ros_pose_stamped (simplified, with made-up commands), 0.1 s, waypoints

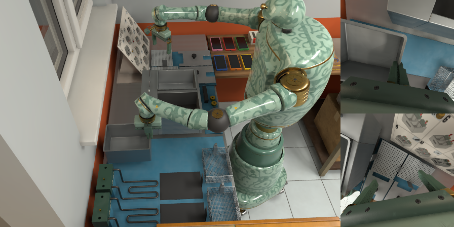R 588 -340 192, 0 0 -100, 70 -71 0, 110. L 616 257 148, 0 0 -100, -100 -7 0, 3. Base. Camera 490 1076 1226, 3 -66 -75, -100 -3 -1
right_pose: {position: {x: 0.5880, y: -0.3399, z: 0.1921}, orientation: {x: -0.925, y: -0.381, z: 0.001, w: 0.002}}
right_gripper: {position: 0.1100}
left_pose: {position: {x: 0.6157, y: 0.2568, z: 0.1478}, orientation: {x: 0.730, y: -0.684, z: -0.001, w: 0.002}}
left_gripper: {position: 0.0026}
base: {forward: 0.0000, left: 0.0000, turn_left: 0.000}

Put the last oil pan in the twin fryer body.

right_pose: {position: {x: 0.5873, y: -0.3400, z: 0.1926}, orientation: {x: -0.925, y: -0.381, z: 0.000, w: 0.002}}
left_pose: {position: {x: 0.6103, y: 0.2517, z: 0.1901}, orientation: {x: 0.729, y: -0.685, z: 0.001, w: 0.001}}
left_gripper: {position: 0.0000}
